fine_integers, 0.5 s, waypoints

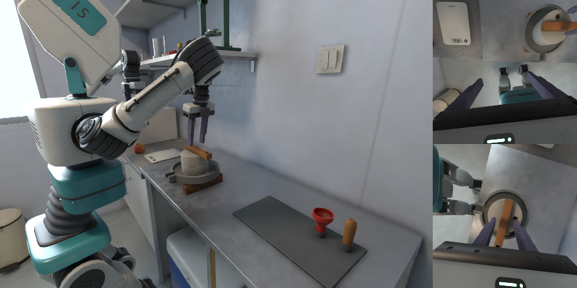R 427 -149 197, 0 21 -98, 100 -4 -1, 52. L 295 87 280, 0 0 -100, 0 -100 0, 128. Base. Camera -119 -805 453, 68 67 -30, 70 -72 -2
42717,-14895,19692,-21557,-20608,-2122,5178,29480,8747,27975,31406,2,0,12800,0,0,0

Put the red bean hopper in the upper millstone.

42751,-26449,20996,-14184,-25239,-777,7378,29479,8683,28004,31412,2,0,12800,3,-10,-1
